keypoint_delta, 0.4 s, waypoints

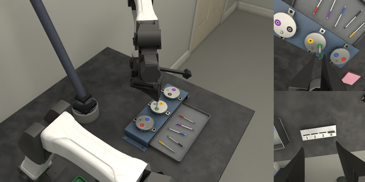R -15 663 221, -2 100 4, 53 -2 84, 75. L 75 663 659, 0 100 0, -27 0 -96, 18. Camera 780, 0 69 72, 100 0 0

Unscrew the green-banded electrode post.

R500500500 L500500500506500514493501482
